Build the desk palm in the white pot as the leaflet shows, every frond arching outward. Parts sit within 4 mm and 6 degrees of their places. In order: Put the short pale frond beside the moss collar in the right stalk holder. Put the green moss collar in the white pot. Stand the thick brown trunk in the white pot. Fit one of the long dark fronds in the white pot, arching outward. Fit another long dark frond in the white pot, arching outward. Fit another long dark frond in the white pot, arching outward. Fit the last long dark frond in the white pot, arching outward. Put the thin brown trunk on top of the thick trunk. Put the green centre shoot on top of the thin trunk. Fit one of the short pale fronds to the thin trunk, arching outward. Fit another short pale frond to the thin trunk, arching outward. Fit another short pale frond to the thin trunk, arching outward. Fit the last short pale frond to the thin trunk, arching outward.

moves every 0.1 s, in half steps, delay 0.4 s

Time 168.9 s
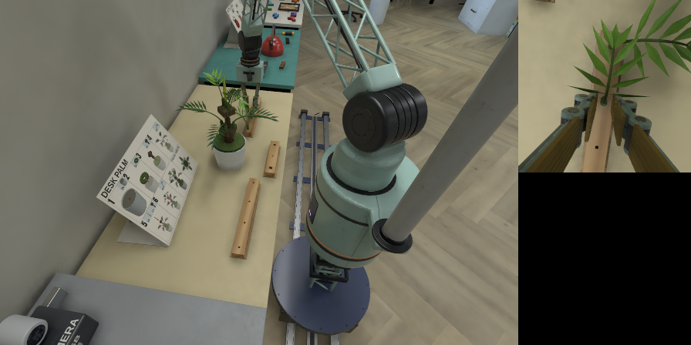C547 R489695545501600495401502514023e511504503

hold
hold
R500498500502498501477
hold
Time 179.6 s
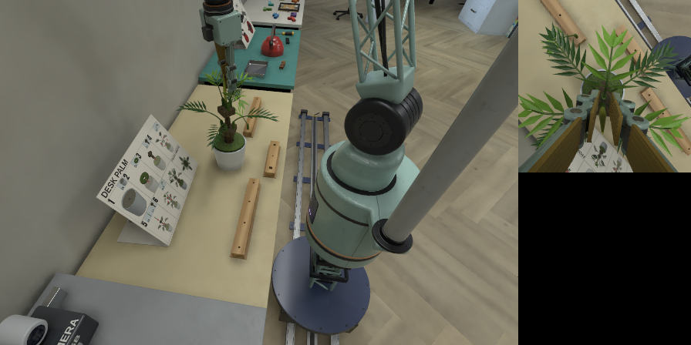C547 R471620473507600505559500419018e523443423

R513452525497532513505
R514452528497534513500
R512456530497534513500
R514460531495536514500
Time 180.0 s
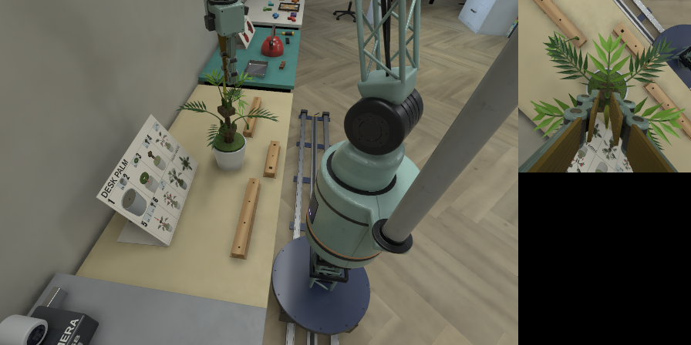C547 R472613475501600504549503413018e530440419

R517462533495536514500
R516466535493536512500
R514470534493536512500
R516476535493536512500
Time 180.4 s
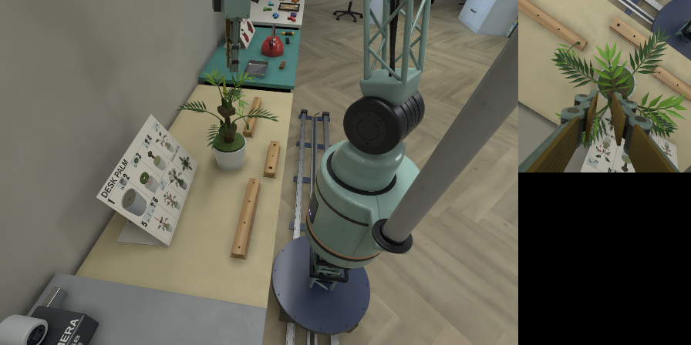C547 R475603480492600503527505404023e540437416

R518482536491536511500
R519486537490534510500
R518492542490534510500
R518498539490534510500
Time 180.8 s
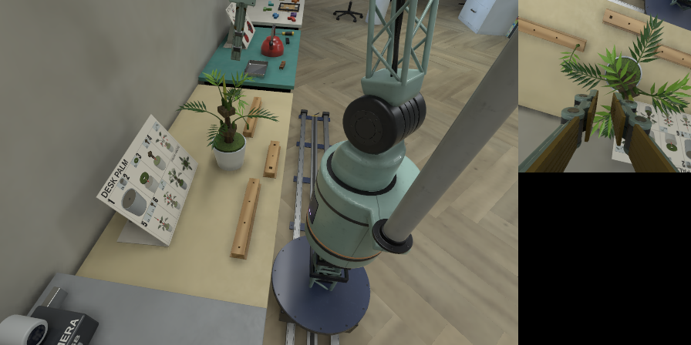C547 R478596487483599502500502400023e547435415

R518504536488536509500
R518510536485534509500
R516516535484534508500
R514522534484534508500
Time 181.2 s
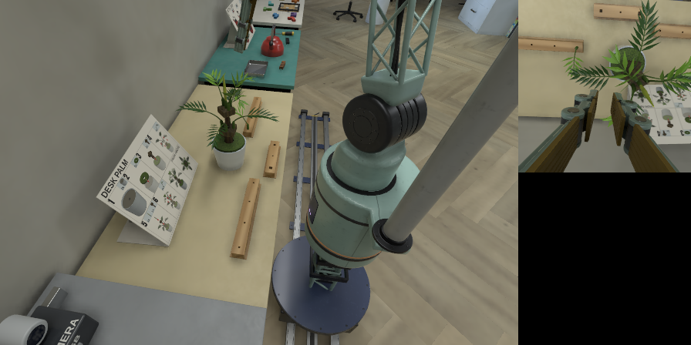C547 R482592495475597500475493403023e551435418

R512526530484534508500
R514528528484532508500
R515530524483532509500
R510532523481532508500
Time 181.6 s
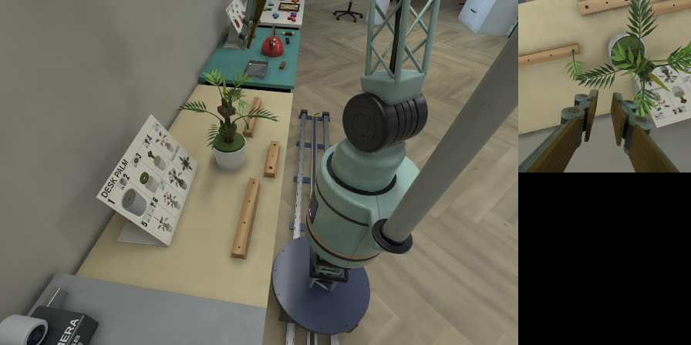C547 R486594503468595497453481414023e552437425

R510532520481532508500
R510534520481532508500
R509536517480532507500
R509536517480532507500
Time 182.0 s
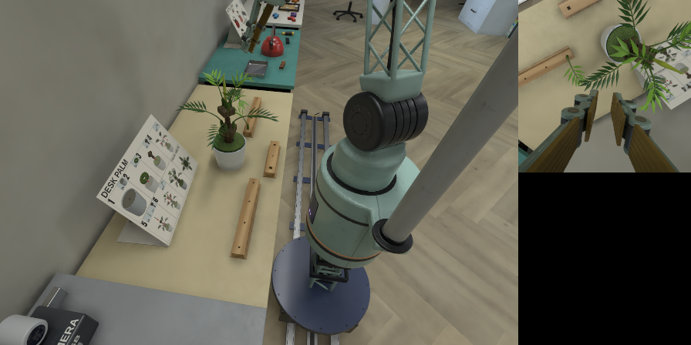C547 R488600508461592493436468430023e552440435

R506538515480532507500
R507538513481532508500
R507538513478532509500
R507538513478532509500
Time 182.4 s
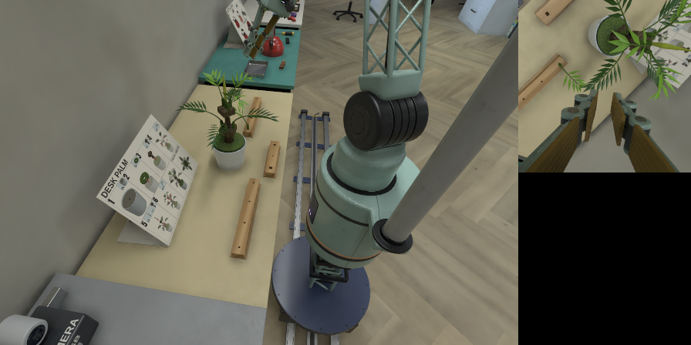C547 R490607512454588489425455452023e553445446

R506538512480530507500
R504540511480530507500
R505540509480530507500
R505540509477532507500
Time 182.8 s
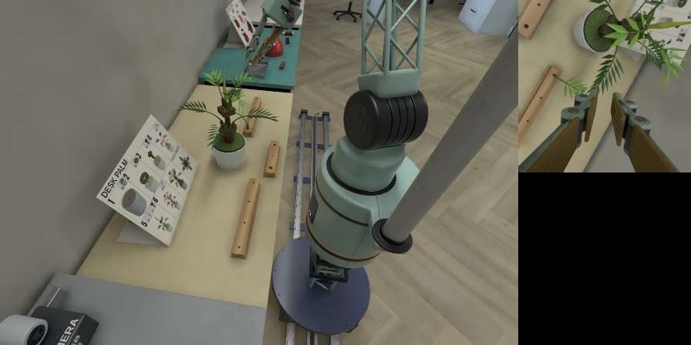C547 R492615515447584487419445478023e554450457

R504540508477532507500
R504542508478530506500
R507542508478530506500
R505542506478530506500
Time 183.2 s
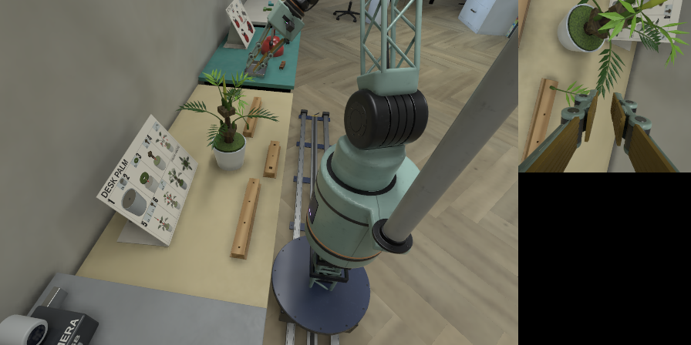C547 R493623518440579487420440505023e556456468

R504544505478532506500
R502544507478532506500
R505546506478530506500
R504548505476530505500
